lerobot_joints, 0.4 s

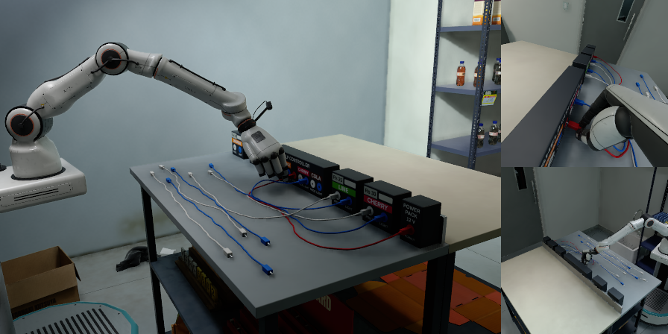R joints 33 51 69 -58 44 101, 711 -517 39, 38 -6 -92, -25 -97 -4, 0, tips 21 55 177, 23 76 179, 9 62 96, -14 58 85, -30 57 77. Torso joints 528. Base. Camera -208 -1604 492, 56 78 -28, 80 -60 -4
{"j1.pos": 32.8, "j2.pos": 51.1, "j3.pos": 68.8, "j4.pos": -58.1, "j5.pos": 44.3, "j6.pos": 100.5, "grip.pos": 0, "thumb_x.pos": 21.3, "thumb_y.pos": 54.6, "thumb_z.pos": 176.7, "index_x.pos": 23.4, "index_y.pos": 76.5, "index_z.pos": 178.6, "middle_x.pos": 8.8, "middle_y.pos": 61.5, "middle_z.pos": 95.8, "ring_x.pos": -13.8, "ring_y.pos": 57.7, "ring_z.pos": 85.1, "little_x.pos": -29.8, "little_y.pos": 57.1, "little_z.pos": 77.2, "t1.pos": 527.5, "forward.pos": 0.0, "left.pos": 0.0, "turn_left.pos": 0.0}

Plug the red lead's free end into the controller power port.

{"j1.pos": 32.6, "j2.pos": 51.3, "j3.pos": 67.8, "j4.pos": -57.7, "j5.pos": 45.0, "j6.pos": 99.6, "grip.pos": 0, "thumb_x.pos": 23.1, "thumb_y.pos": 72.8, "thumb_z.pos": 170.1, "index_x.pos": 26.2, "index_y.pos": 56.2, "index_z.pos": 171.1, "middle_x.pos": 8.8, "middle_y.pos": 62.1, "middle_z.pos": 90.4, "ring_x.pos": -13.8, "ring_y.pos": 58.7, "ring_z.pos": 81.1, "little_x.pos": -30.1, "little_y.pos": 58.5, "little_z.pos": 73.1, "t1.pos": 527.5, "forward.pos": 0.1, "left.pos": 0.0, "turn_left.pos": 0.0}
